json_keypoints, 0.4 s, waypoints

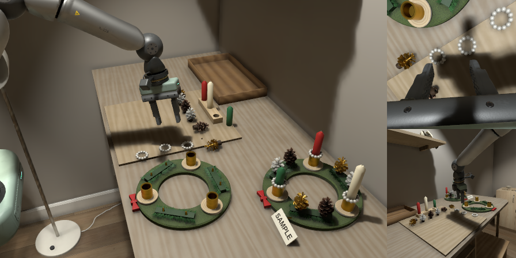R 592 85 998, 13 -23 -97, -87 45 -22, 51. Camera 387 -767 1572, 26 78 -57, 94 -33 -1
{"arm": {"points": [577.3, 112.5, 1114.2, 623.2, 69.3, 1006.2, 561.5, 100.9, 990.7]}}

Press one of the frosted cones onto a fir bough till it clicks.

{"arm": {"points": [622.0, 203.9, 1109.0, 678.5, 169.6, 1002.6, 608.1, 162.4, 991.6]}}
